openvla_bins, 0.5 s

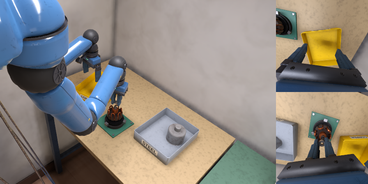R -107 48 1190, -9 75 66, -94 -28 19, 20. L -250 -93 1309, -10 77 63, -71 -50 50, 94. Base. Camera 1810, 10 -77 -63

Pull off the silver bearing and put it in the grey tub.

205 152 118 124 152 147 0 128 128 128 128 128 128 255 128 128 128
